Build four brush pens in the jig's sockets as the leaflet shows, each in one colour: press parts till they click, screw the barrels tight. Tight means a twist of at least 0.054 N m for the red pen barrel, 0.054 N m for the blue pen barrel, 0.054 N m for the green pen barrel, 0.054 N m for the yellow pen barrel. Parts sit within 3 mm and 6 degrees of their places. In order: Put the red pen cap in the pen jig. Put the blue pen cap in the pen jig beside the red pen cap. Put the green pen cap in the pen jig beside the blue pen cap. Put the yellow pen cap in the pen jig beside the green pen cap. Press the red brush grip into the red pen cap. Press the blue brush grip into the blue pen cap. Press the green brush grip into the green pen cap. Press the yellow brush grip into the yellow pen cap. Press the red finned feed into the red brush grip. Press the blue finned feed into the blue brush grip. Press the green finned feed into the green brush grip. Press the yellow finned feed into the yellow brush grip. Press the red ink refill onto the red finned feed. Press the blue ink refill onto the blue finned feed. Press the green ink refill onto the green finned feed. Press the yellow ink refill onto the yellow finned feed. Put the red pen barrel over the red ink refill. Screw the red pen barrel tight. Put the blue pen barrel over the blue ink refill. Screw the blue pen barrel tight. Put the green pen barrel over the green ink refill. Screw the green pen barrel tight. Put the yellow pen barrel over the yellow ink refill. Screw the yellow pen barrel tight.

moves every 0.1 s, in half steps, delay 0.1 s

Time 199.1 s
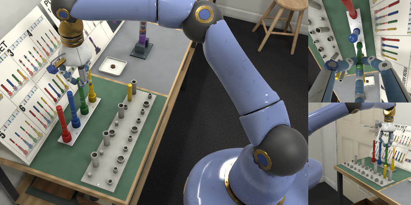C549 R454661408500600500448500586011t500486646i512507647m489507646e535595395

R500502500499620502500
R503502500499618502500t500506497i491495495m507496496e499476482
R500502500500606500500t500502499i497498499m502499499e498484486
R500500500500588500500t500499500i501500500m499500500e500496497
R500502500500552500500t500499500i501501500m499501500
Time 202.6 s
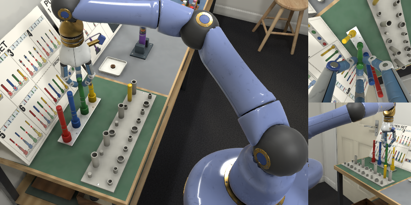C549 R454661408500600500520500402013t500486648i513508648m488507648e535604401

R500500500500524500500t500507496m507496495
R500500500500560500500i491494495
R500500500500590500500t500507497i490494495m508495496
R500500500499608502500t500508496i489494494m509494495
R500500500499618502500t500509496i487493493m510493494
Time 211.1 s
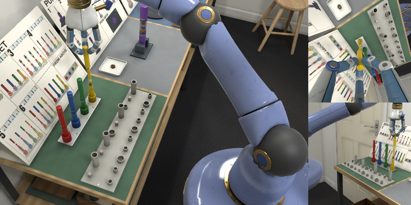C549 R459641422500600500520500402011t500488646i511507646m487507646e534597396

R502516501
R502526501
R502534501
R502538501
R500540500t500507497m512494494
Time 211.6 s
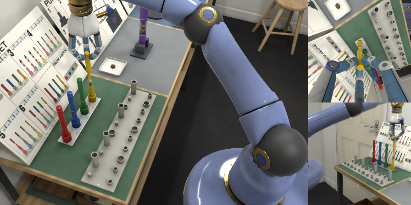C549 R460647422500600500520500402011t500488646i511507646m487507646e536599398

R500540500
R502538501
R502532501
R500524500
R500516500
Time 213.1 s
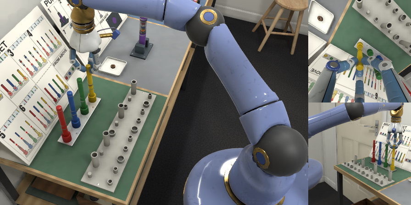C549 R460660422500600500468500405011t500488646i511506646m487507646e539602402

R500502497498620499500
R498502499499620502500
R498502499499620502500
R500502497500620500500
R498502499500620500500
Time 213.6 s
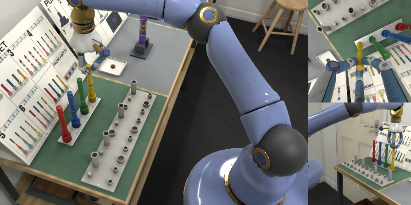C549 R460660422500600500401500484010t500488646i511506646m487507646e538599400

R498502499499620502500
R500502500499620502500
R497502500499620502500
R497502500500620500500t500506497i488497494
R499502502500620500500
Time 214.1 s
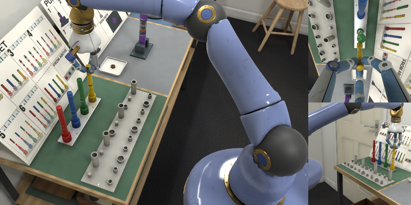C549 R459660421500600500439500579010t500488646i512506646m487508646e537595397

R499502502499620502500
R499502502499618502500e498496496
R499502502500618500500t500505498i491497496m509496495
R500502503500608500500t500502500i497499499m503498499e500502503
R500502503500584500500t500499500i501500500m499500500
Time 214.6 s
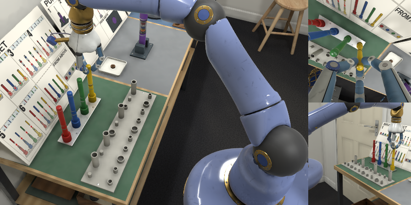C549 R459660422500600500540500592011t500488646i512506646m487508646e536593395

R500502503500518500500t500499500i501501500m499500500
R502502501500452500500t500498499i501501500m498501500
R503500500500406500500t500498500i501502500m498501500
R502500501500386500500t500494500i504503500m496503500
R500498500500380500500t500494500m497502500
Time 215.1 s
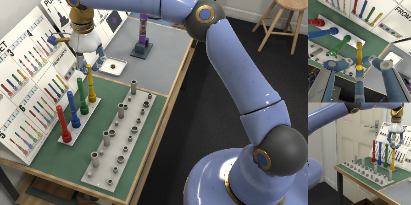C549 R459660422500600500520500598017t500484646i514508647m485509646e536595396

R500498500500380500500t500496500
R501498498500380500500
R501500498500380500500
R500500500500382500500
R500500500501380498500
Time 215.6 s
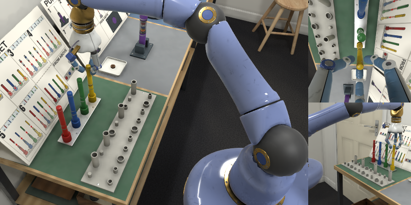C549 R459660422500600500431500572025t500479647i517510647m482510646e538598399

R500498500501380498500
R498500499500380500500
R500500500500380500500
R500500500501380498500
R500500500501380498500
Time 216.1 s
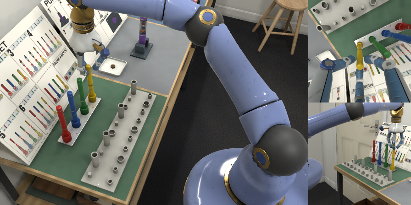C549 R459660422500600500407500462025t500479647i517510647m482510646e538602402

R498500499500380500500
R500498500500380500500
R500500500501384498500t500503500i498499500m502499500
R500500500503394500500t500505500i496498500m504498500
R501500498500410500500t500505500i496498500
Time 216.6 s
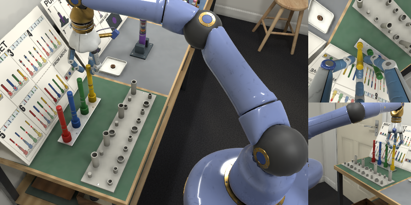C549 R459660422500600500478500402024t500480647i517510647m482510646e538605403

R502500501500448500500t500505500i495497500m504498500
R500500500t500505500i495497500m504498500
Rt500505500i495497500m504498500
R500498500500500500500t500501499i497498498m502499499
R500500500t500505497i493496496m506496497
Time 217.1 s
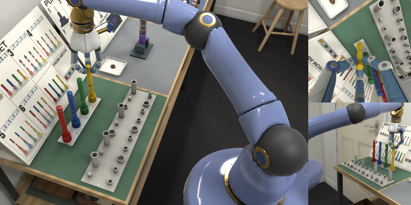C549 R459660422500600500520500402013t500486647i512507648m487508647e538606403

Rt500508495i490494493m510494494
R500500500500506500500t500509496i489494494m510494494
R500500500500534500500t500508496i489494494
R500500500500568500500
R501500498500596500500
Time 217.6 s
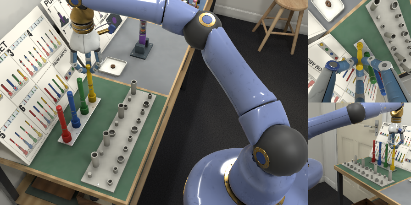C549 R459660422500600500504500400011t500487646i511506646m488507646e538606403

R501500498500612500500
R500500497499618502500
R498500499499620502500
R500500500500622500500
R498500499500620500500
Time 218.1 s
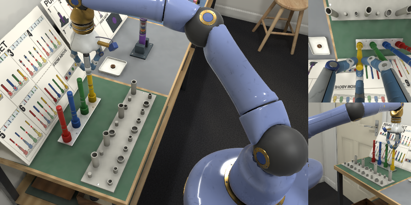C549 R459660422500600500417500444010t500487646i511506646m488507646e538603402

R500500500500620500500
R500500500499618502500
R500500500499620502500
R500500500499620502500
R500502500500620500500
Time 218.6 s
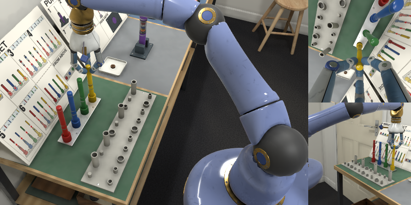C549 R459660422500600500411500546010t500487646i511506646m488507646e538600400

R499502502500620500500
R499500502500620500500
R500500500499620502500
R500502500499620502500
R502502501500618500500t500506497i492496495m507495496
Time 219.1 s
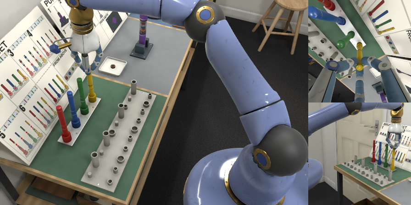C549 R459660422500600500489500599010t500487646i511506646m488507646e537596397

R502500501500608500500t500502499i497499499m502498499
R500500500500584500500t500499500i501500500m499500500
R500500500500518500500t500499500i501501500m499501500
R500500500500450500500t500498500i501501500m498501500
R500500500500408500500t500498500i502501500m498501500e504506505
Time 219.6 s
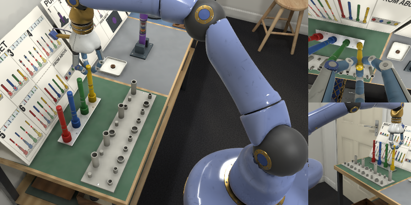C549 R459660422500600500554500584014t500485646i513507647m486508646e536594396

R500500500500388500500t500495500i505503500m496502500
R500498500500382500500
R502498501500380500500i503502500m498501500
R502498501500380500500
R500500500500380500500t500499500
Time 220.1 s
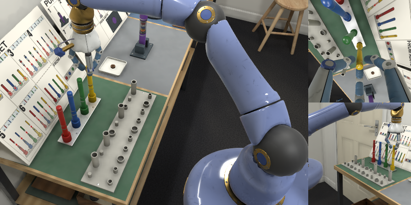C549 R459660422500600499467501595024t500480646i517510647m483510646e537597398

R500500500501380498500
R500500500503380500500
R500500500500380500500
R501500498500380500500
R498500499500380500500
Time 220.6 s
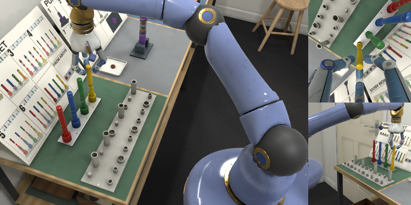C549 R459660422500600500400500504024t500480646i517510647m483510646e538601401

R498498499501380498500
R500500500501380498500
R500500500501382498500
R500500500500380500500
R500500500500382500500t500502500i497498500m501499500
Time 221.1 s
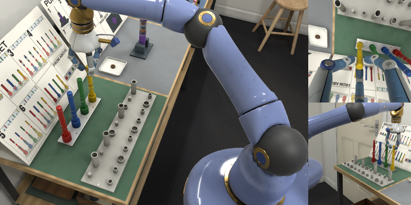C549 R459660422500600500449500414024t500480646i517510647m483510646e538604402

R500500500502394501500t500505500i496497500m503498500
R500498500503414500500i495497500
R501498498501448498500t500505500i495497500m504498500
R500500500500478500500t500505500i495497500m504498500
Rt500501500i499500499
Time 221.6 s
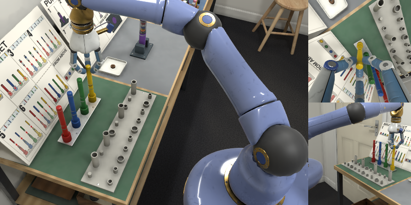C549 R459660422500600500519500402015t500484647i513508647m486508646e538606403

Rt500499500i500500499
R500502500500508500500t500504498i494496497m504498498
R500502500500536500500t500508497i489493495m507496496
R500500500500568500500t500507497i491494496m505497497
R500500500500596500500i491494495m506496496
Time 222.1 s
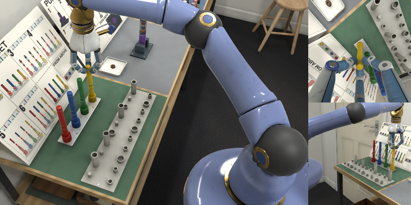C549 R459661422500600500504500400011t500486647i512506647m488507646e538606403

R500502500499612502500t500507497i490495495m507495496
R500502500499620502500t500508496i488494494m508494495
R500502500497620500500i487494493
R500502500498620499500t500509496
R500500500500618500500
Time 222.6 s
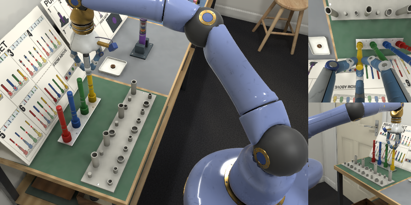C549 R459661422500600500424500436011t500487646i512506647m488507646e538603402

R500500500500620500500i488494494m509494495
R500502500499620502500
R500502500499620502500
R500502500500620500500
R500502500500620500500
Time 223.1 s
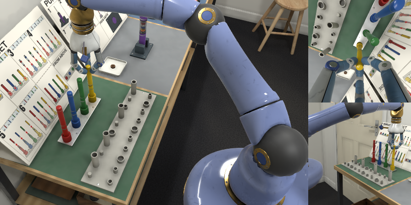C549 R459661422500600500412500547010t500487646i511506647m488507646e538600400

R500502500500620500500
R500502500499620502500
R500502500499620502500
R500502500500620500500m508493495
R500502500500618500500t500506497i491495495m506494496
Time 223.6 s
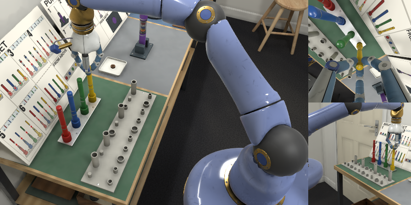C549 R459661422500600499500501600010t500487646i511506647m488507646e537596398

R500502500500606500500t500502499i497498499m502498499
R500502500500582500500t500499500i501500500m500501500
R500502500500518500500t500499500i501501500m499501500
R500500500500452500500t500498500i501501500m498501500
R502500501500408500500t500498500i502501500m498501500
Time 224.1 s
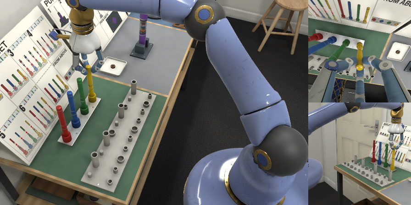C549 R459661422500600500554500584014t500485647i513507647m487508646e536594396

R500500500500388500500t500495500i505503500m495503500
R498498499500380500500m496502501
R500498500500380500500
R500500500500380500500
R500500500500380500500
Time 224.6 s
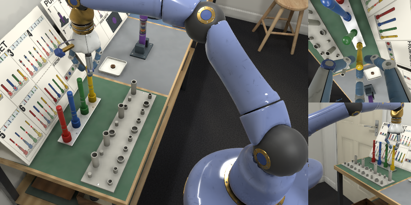C549 R459661422500600500457500590025t500480647i518510647m483511647e537598398

R501498498501380498500
R500498500501380498500
R500500500500382500500
R500502500500380500500
R500500500500380500500
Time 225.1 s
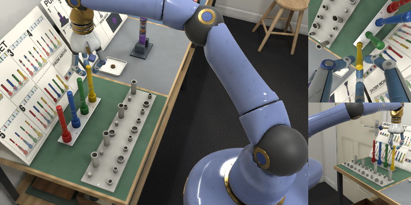C549 R459661422500600500401500516025t500480647i518510647m482511647e538601401

R498498499501380498500
R498500499501380498500
R500500500500380500500
R500500500500380500500
R500500500500382500500t500503500i497498500m502498500
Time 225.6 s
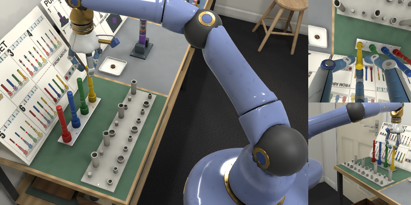C549 R459661422500600500449500414025t500480647i518510647m482511647e538605402

R500498500503394500500t500505500i495497500m504497500
R500498500502412501500t500505500i495497500m505497500
R500500500500448500500t500505500i494497499m505497500
R500500500500480500500t500505500i494497499m505497500
Rt500500499i499499500m505497500
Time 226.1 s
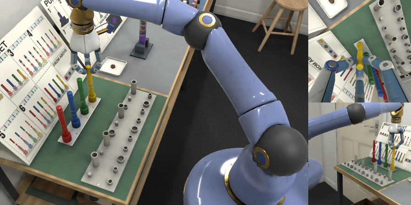C549 R459661422500600500520500402013t500486647i513508647m487507647e538607403

Rt500503498i495497497m504498497
R500500500500508500500t500506497i491494495m508496495
R500502500500536500500t500507497
R500500500500568500500m507496496
R502500501500596500500i491495495
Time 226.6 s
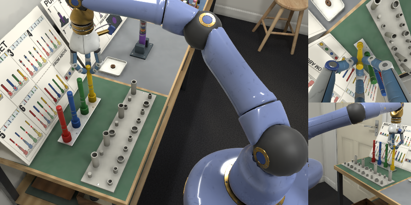C549 R459661422500600500504500400011t500486646i513507647m489507647e538606403

R502502501500612500500t500507497i489494494m508495495
R500502500499620502500t500508496m509494494
R500500500499620502500i489494494m510494494
R502500501499620502500
R502500501500620500500
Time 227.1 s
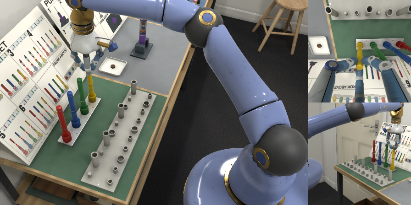C549 R459661422500600500418500443011t500487646i512507647m489506646e538603402

R500500500498620499500i489493494
R500500500499620502500
R502500501499620502500
R503500500499620502500
R501502498500620500500
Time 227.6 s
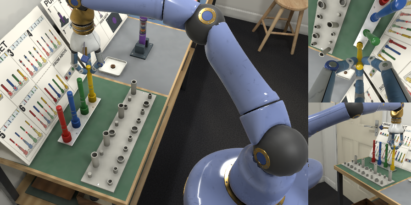C549 R459661422500600500412500547011t500487646i512507647m489506646e538600400

R501502498500620500500
R502500501500620500500
R500500500499620502500
R501502498499620502500
R501502498500618500500t500506497i491495495m507496496
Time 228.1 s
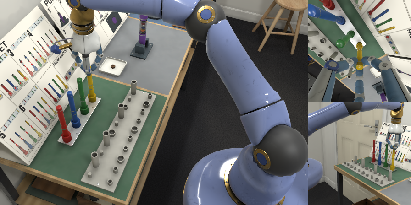C549 R459661422500600500499500600011t500487646i512507647m489506646e537596398

R500500500500606500500t500502499i497498499m502498499
R500502500500588500500t500499500i501500500m499500500
R503502500500554500500t500499500i501501500m499501500
Rt500498500i501501500m498501500
R500500500t500498500i501501500m498501500
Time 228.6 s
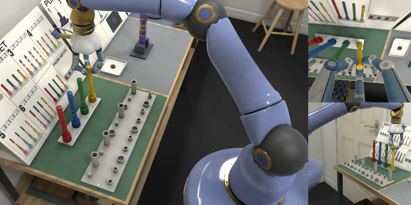C549 R460661422500600500567500574014t500485646i514507647m488507646e537594396

R500500500500500500500t500495500i504503500m496502500
Rm496502500
hold
R500498500500478500500
R500498500500444500500m499501500
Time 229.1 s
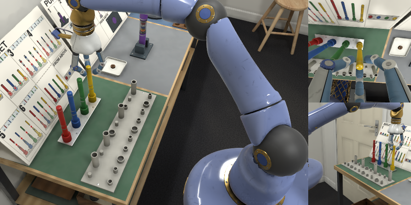C549 R460662422500600500567500574024t500480646i518510647m483509646e537594396

R499498502500414500500
R499498502500394500500
R500498500500384500500i499500499
R500498500500380500500
R498500499500380500500
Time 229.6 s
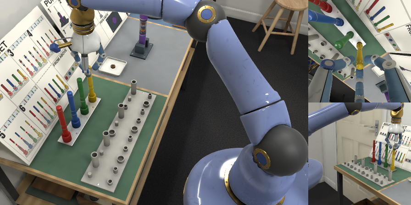C549 R460661422500600500486500599025t500479646i518510647m482510646e537596398

R498500499500380500500
R500500500501380498500
R500500500501380498500
R500500500500380500500
R500500500500380500500
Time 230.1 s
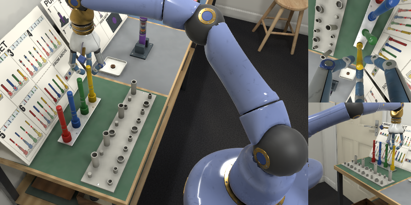C549 R459661422500600500406500534024t500479646i517510646m482510646e538600400

R500498500500380500500
R500500500501382498500
R500500500501380498500
R500500500501380498500
R500500500500380500500
